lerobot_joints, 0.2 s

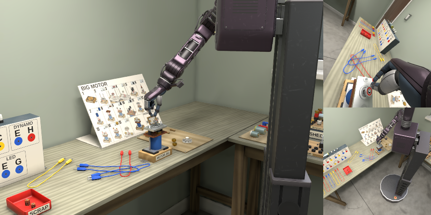R joints 46 72 -98 107 16 -17 53, 371 -265 188, 0 0 -100, 86 52 0, 0, tips 13 32 103, 14 46 104, 6 36 62, -9 34 55, -18 33 49. Torso joints 925. Base. Camera 84 1118 599, 17 -95 -26, -98 -18 0
{"j1.pos": 45.8, "j2.pos": 72.5, "j3.pos": -97.6, "j4.pos": 107.4, "j5.pos": 15.7, "j6.pos": -17.1, "j7.pos": 53.2, "grip.pos": 0, "thumb_x.pos": 13.2, "thumb_y.pos": 32.1, "thumb_z.pos": 103.4, "index_x.pos": 13.9, "index_y.pos": 46.1, "index_z.pos": 104.1, "middle_x.pos": 5.5, "middle_y.pos": 36.4, "middle_z.pos": 61.6, "ring_x.pos": -8.6, "ring_y.pos": 33.6, "ring_z.pos": 54.6, "little_x.pos": -17.6, "little_y.pos": 33.0, "little_z.pos": 49.2, "t1.pos": 925.1, "forward.pos": 0.0, "left.pos": 0.0, "turn_left.pos": 0.0}

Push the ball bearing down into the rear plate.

{"j1.pos": 60.4, "j2.pos": 71.3, "j3.pos": -114.6, "j4.pos": 103.6, "j5.pos": 27.2, "j6.pos": -7.6, "j7.pos": 38.1, "grip.pos": 0, "thumb_x.pos": 13.3, "thumb_y.pos": 36.0, "thumb_z.pos": 101.7, "index_x.pos": 14.5, "index_y.pos": 42.6, "index_z.pos": 102.3, "middle_x.pos": 5.5, "middle_y.pos": 36.4, "middle_z.pos": 60.4, "ring_x.pos": -8.6, "ring_y.pos": 33.8, "ring_z.pos": 53.9, "little_x.pos": -17.8, "little_y.pos": 33.1, "little_z.pos": 47.7, "t1.pos": 925.1, "forward.pos": 0.1, "left.pos": 0.1, "turn_left.pos": 0.0}
